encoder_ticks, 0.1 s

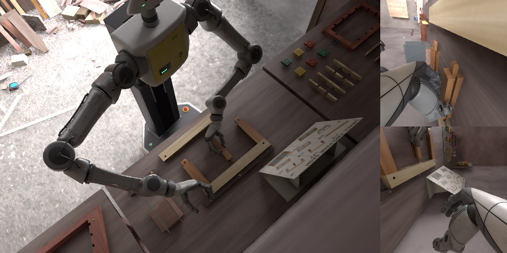R joints 37 90 -66 111 -7 5 21, 626 -372 232, 78 -7 -62, 9 100 0, 59, tips 12 13 134, 25 88 135, 7 88 135, -11 89 131. L joints 34 31 -86 111 -18 -41 4, 478 -76 25, 76 -12 -64, 16 99 0, 24, tips 15 -29 134, 25 -69 135, 7 -70 135, -11 -64 131. Torso joints 786. Base. Camera 825 -525 1388, -36 29 -89, 74 67 -8
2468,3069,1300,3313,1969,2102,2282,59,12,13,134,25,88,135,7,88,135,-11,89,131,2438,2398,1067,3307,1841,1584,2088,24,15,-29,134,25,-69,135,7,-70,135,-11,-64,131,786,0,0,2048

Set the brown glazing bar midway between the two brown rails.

2469,3069,1299,3313,1969,2102,2282,59,13,13,134,25,88,135,6,88,135,-11,89,131,2435,2395,1071,3299,1838,1593,2090,9,18,-60,122,23,-50,128,6,-58,131,-11,-64,131,786,0,0,2048
